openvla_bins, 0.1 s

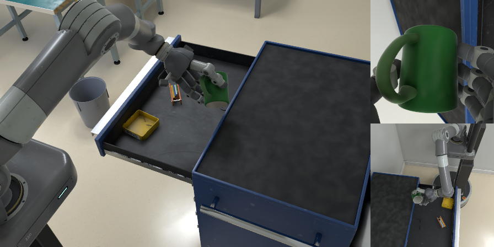R 89 -109 1247, 81 58 10, -31 27 91, 70, tips 0 -51 176, 30 40 178, 0 42 178, -30 38 178. Camera 1062, -9 -68 -73

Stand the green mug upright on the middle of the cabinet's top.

144 128 125 152 140 129 93 128 128 128 128 128 128 128 128 128 128 128 128
